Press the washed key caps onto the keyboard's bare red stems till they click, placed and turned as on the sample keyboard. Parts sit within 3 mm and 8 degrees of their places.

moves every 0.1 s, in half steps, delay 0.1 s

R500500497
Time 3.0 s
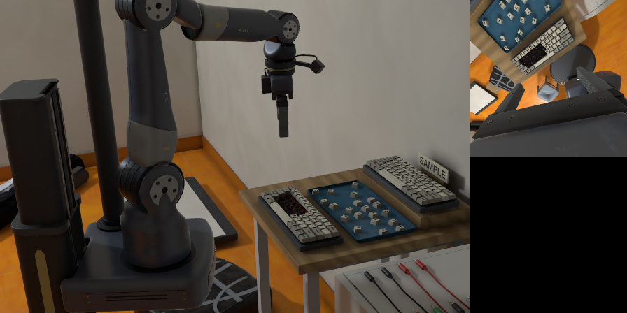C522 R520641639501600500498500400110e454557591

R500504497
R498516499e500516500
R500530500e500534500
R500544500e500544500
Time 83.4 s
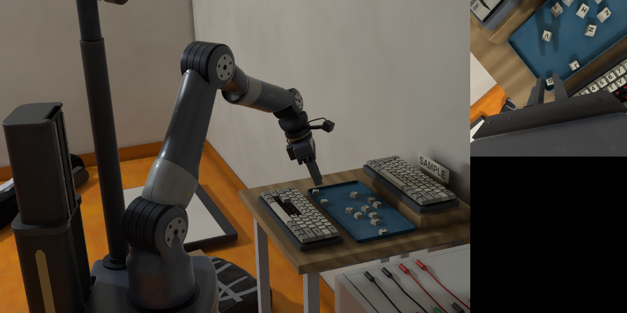C522 R545697682534594497492500400020e479598627

R500498497
hold
hold
hold
R498510499
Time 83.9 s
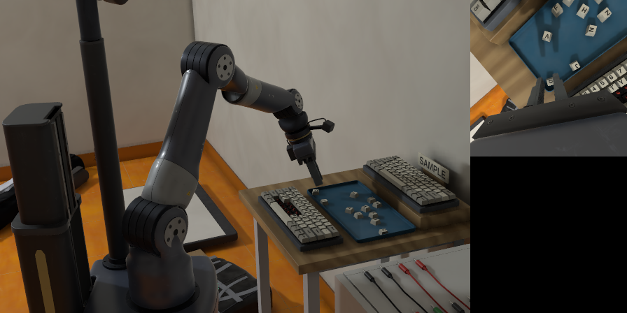C522 R545697682534594497491500400020e479598627

R500522500
R500524500
R501518498
R500510497
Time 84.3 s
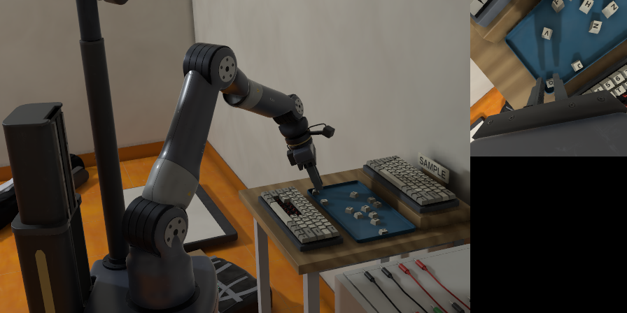C522 R545701682534594497491500400020e480600628

hold
R498500493
R497500490
R499500492
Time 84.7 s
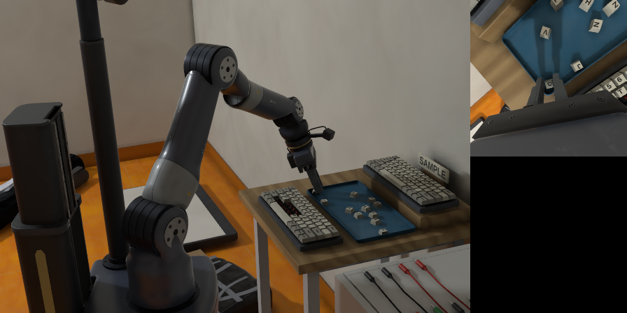C522 R545702681534594497491500400020e481600628

R499502494
hold
R498500499500500500492
hold
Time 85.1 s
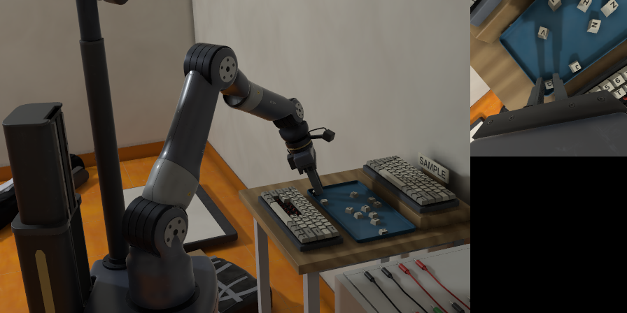C522 R545703681534594497491500400020e481600628

hold
hold
hold
R498488499
R498474499500498500500
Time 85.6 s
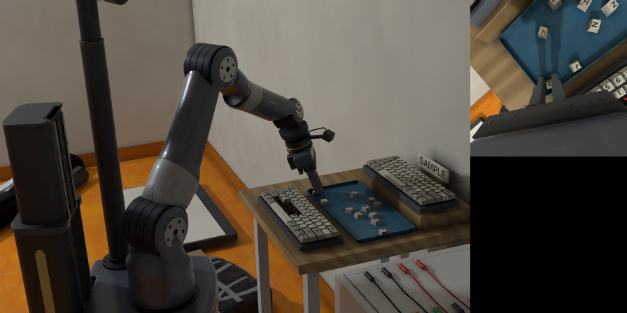C522 R545702681534594497491500400015e481600628

R494464495500484500500
R487460487500464500500
R476466479502436501500
R467476474502416501500
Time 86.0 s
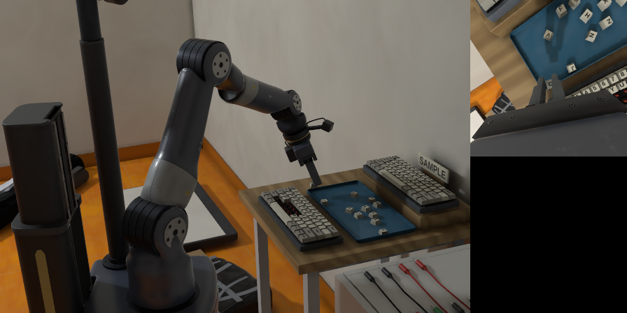C522 R543695679534594504511500401015e477596623

R465484473500410500500
R464492474500410500500
R463496473502412501500
R462498470500410500500
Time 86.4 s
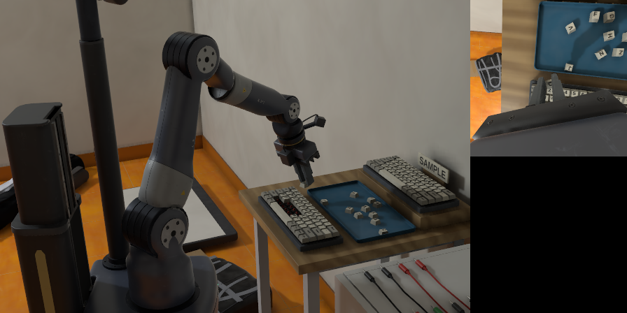C522 R535692673524594524570500429015e472589611

R464500472500412500500
R461504469499410502500
R460506466500406500500
R465506470502418501500
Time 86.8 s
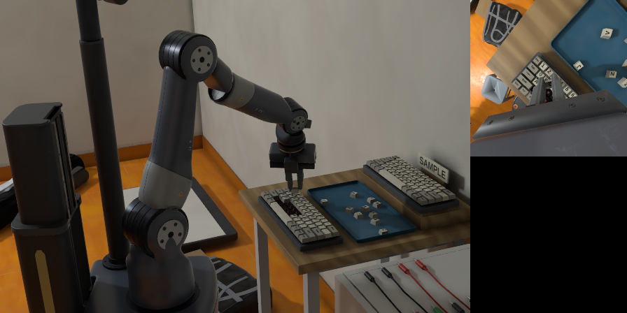C522 R527693667504594534599500487015e470588605

R471506475502436501500
R482504484500460500500
R492502491500480500500
R497500495500492500500
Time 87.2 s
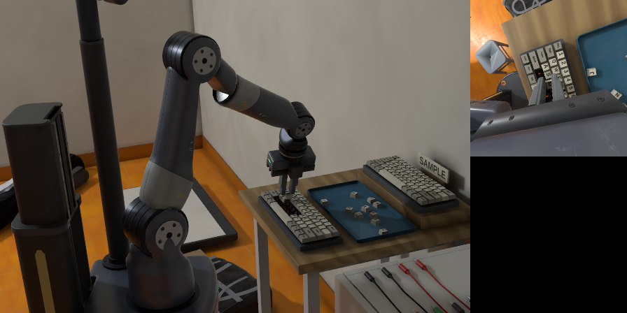C522 R522694663490594533596500528015e472588604

hold
hold
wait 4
R500506500
R502512501
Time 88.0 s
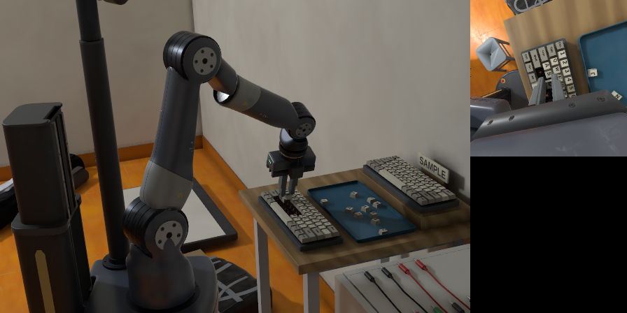C522 R522694662489594533595500530015e473588604

R500514500
R500512497
R500508497
R500502500500498500504
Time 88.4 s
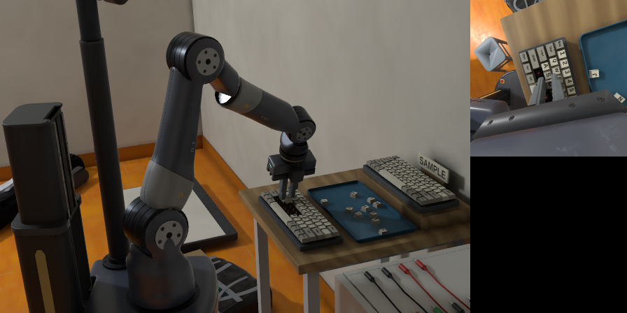C522 R522697663490594533595500530015e474589606

R498500499
hold
R500494497
R500488497
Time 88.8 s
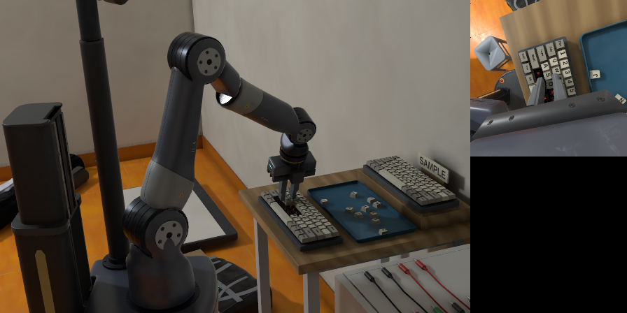C522 R522698663489594533595500531019e475589606

R500486497
R501488496500500500488
hold
hold
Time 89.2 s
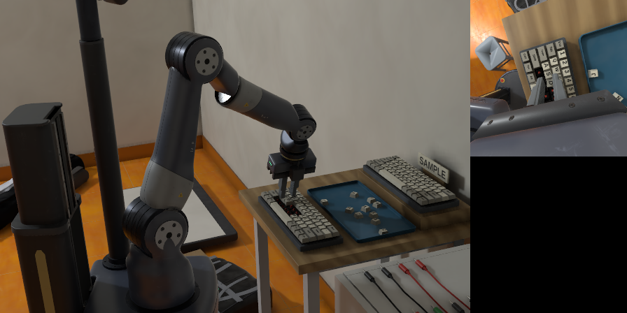C522 R522695662489594533595500531018e474588605

hold
hold
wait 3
R498506499
R498514499
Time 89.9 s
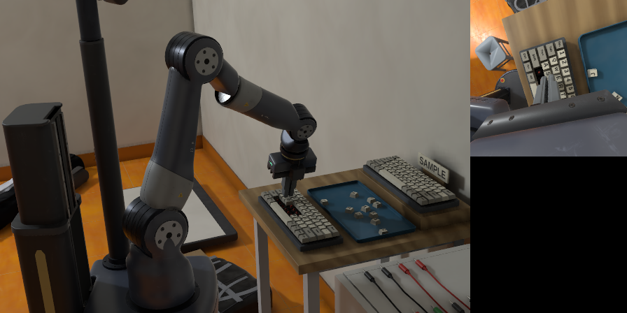C522 R523695662489594533595500531003e474588605

R498512499
R498506499
R497502498500488500500
R497502498500478500500
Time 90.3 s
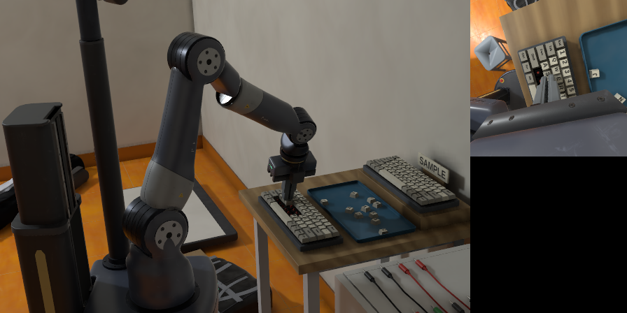C522 R522697662489594533595500532003e475589606

R498502496500484500500
hold
R498508499500498500500
R498514499
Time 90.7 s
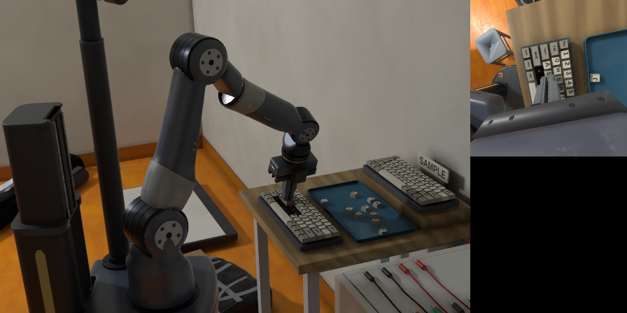C522 R522697662486594532591500541003e476589606

R500514497
hold
hold
R500500497
R502486497497500500517
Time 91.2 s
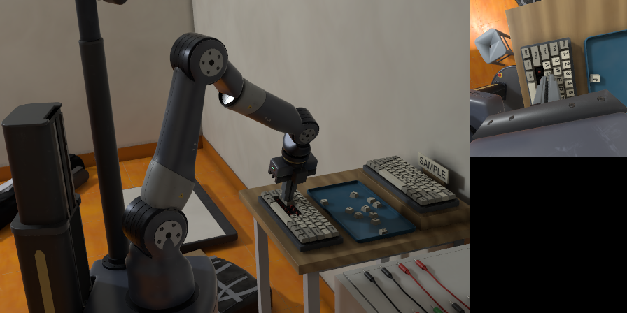C522 R522698662486594532591500541003e476590606

R518476499
R543476503501502498500
R578484508500506500500
R605488509500506500500
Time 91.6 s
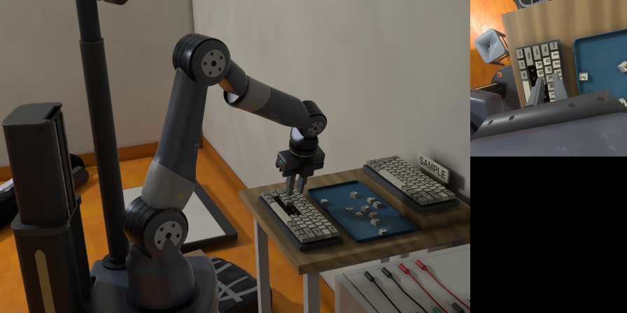C522 R529694663487594531592500540020e477590606

R618494509500506500500
R622498510500506500500
R622502510501506498500
R619504510501508498500
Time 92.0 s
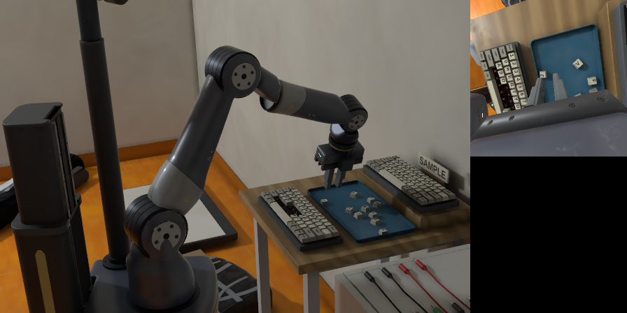C522 R555693665487594532593501536020e493599611

R596512507
R572518506501504498500
R542512502
R520506500
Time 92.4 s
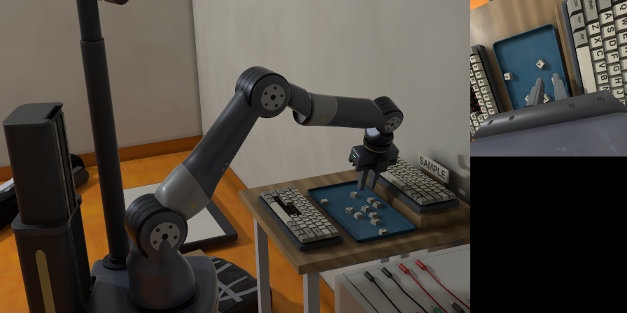C522 R575696667489594532595500532020e508612615

hold
hold
hold
hold
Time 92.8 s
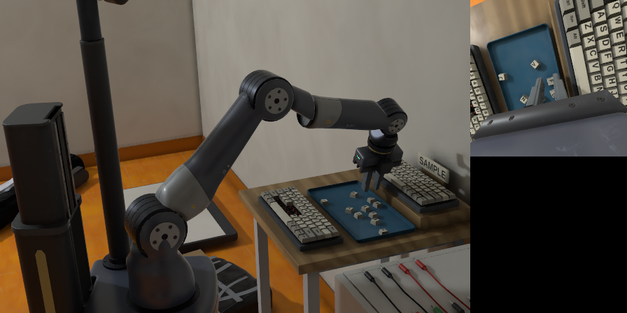C522 R576697667489594533595500532020e510614615

hold
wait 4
R498510499
R500522497
R500526497
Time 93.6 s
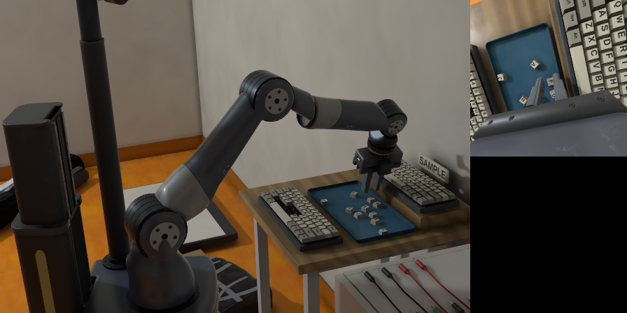C522 R576698667489594533595500532020e510614615

R500520497
R498512499
R498506499500502500492
hold
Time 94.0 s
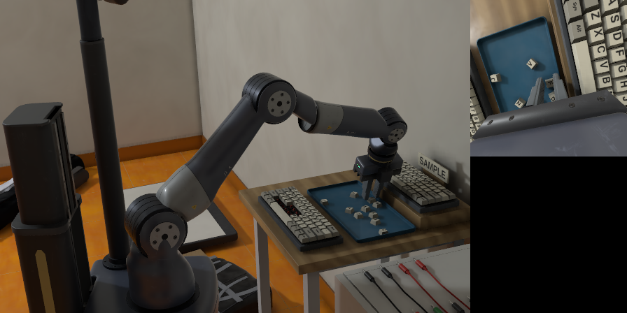C522 R576702667489594533595500532020e511616615

R497498498500500500500
hold
R498494499
R498486499
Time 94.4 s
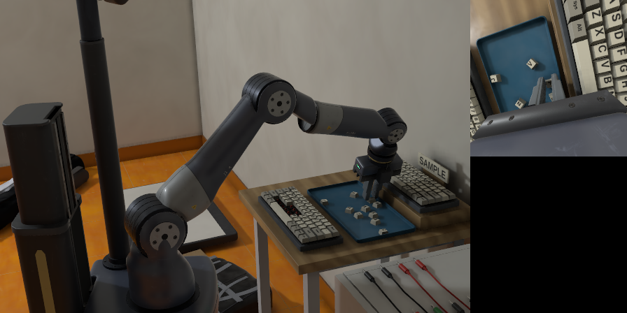C522 R576703667489594532595500532015e511616616

R495474496
R479464494
R455460490
R420464485
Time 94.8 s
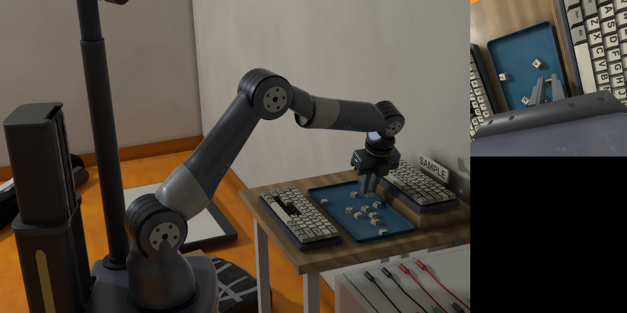C522 R573697667489594533595500532015e509613615

R394474480500502500500
R384484480
R381490477
R381496477500502500500
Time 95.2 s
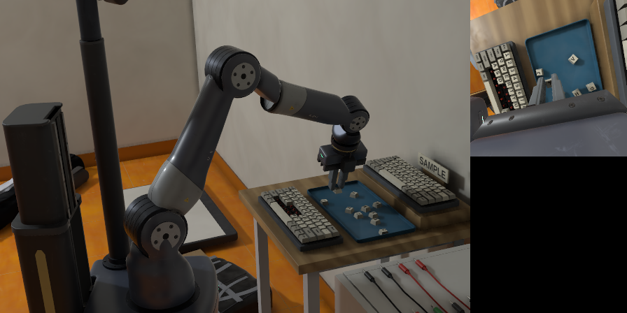C522 R551692663490594533595500531015e493598610

R381502477
R401506480
R428510484
R456508491
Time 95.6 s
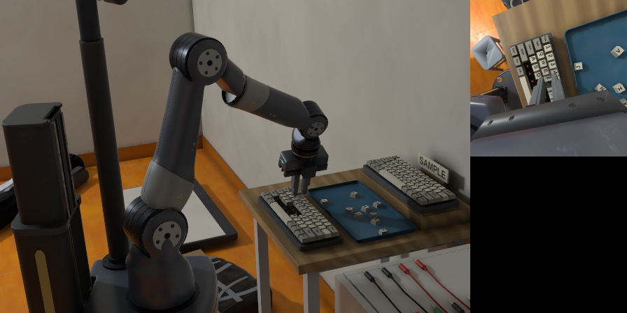C522 R530693659491594533596499530015e476589604

R478504495
hold
hold
hold
hold
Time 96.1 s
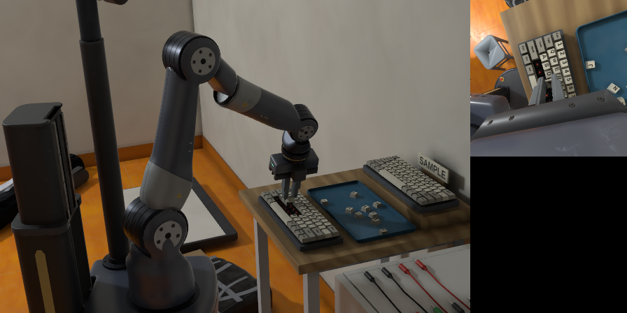C522 R524694658490594533595500530015e472588603

hold
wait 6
R500506497
R500512497
R498514499
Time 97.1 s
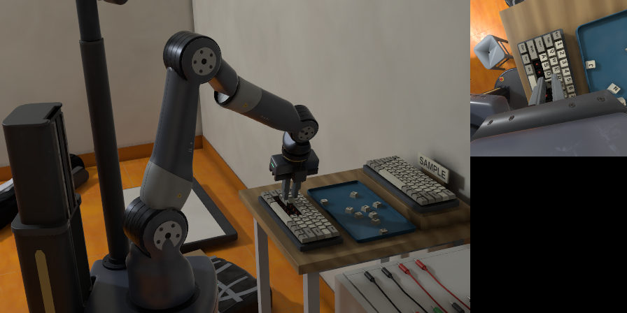C522 R524695658490594533595500530015e473588603

R500512500
R500508497
R500502497500500500504
hold
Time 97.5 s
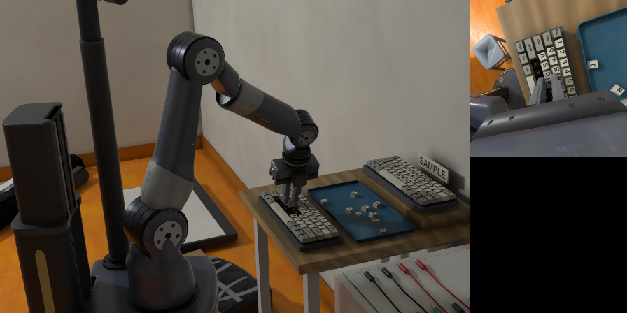C522 R524698658490594533595500530016e474588604

hold
R498494499
R498488499
R498486499
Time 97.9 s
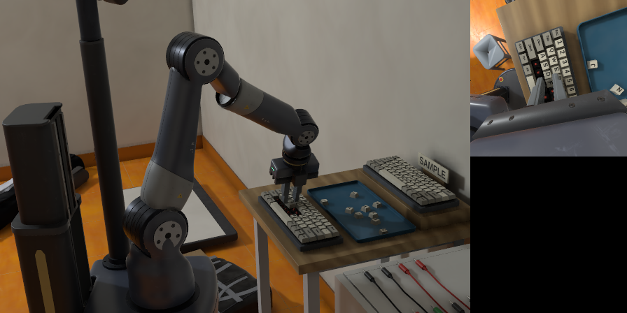C522 R524697658490594533596500530019e474588604

R500490500500500500488
R501494498
hold
hold
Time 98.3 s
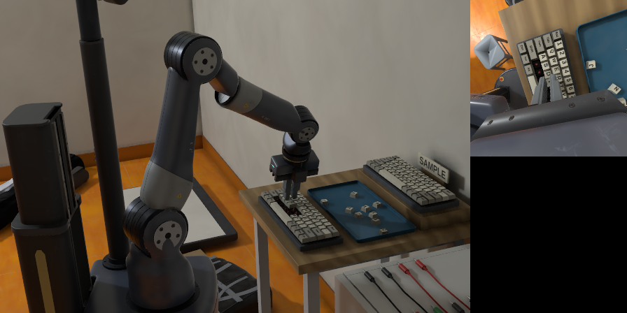C522 R524695658490594532595500530009e473588603

R498500499
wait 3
R498506499
R498514499
R500518497
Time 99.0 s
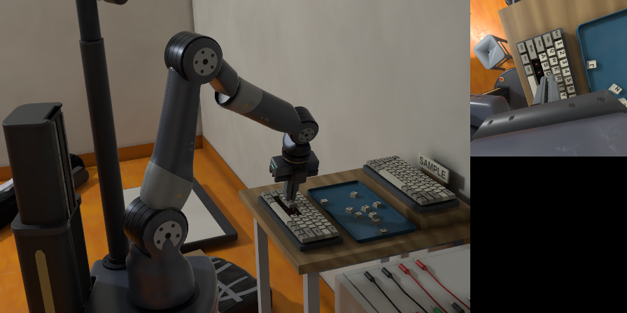C522 R524696658490594533596500530003e473588603

R500518497
R500514497
hold
hold
R498500499
